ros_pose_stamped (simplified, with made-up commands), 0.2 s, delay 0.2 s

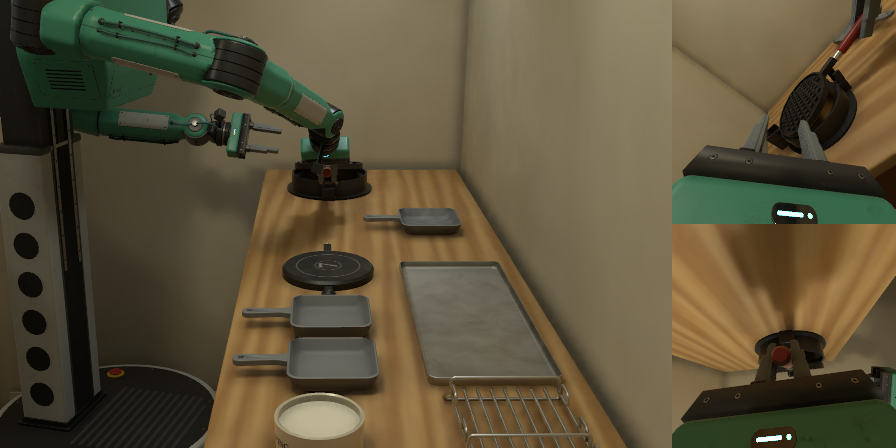R 525 194 86, -10 59 -80, -97 -23 -5, 20. L 339 372 125, 97 20 -13, 1 -55 -83, 44. Base. Camera 1019 -1766 617, -22 93 -31, 97 24 1
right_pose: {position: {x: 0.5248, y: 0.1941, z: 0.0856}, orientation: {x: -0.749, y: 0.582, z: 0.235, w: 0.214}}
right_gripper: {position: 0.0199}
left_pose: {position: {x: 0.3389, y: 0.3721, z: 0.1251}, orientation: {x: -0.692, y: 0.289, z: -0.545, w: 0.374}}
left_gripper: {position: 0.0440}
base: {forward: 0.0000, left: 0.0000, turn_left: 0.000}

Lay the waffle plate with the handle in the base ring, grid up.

right_pose: {position: {x: 0.5272, y: 0.1933, z: 0.0667}, orientation: {x: -0.740, y: 0.576, z: 0.259, w: 0.231}}
right_gripper: {position: 0.0001}
left_pose: {position: {x: 0.3387, y: 0.3722, z: 0.1251}, orientation: {x: -0.693, y: 0.288, z: -0.545, w: 0.374}}
base: {forward: 0.0000, left: -0.0002, turn_left: 0.000}
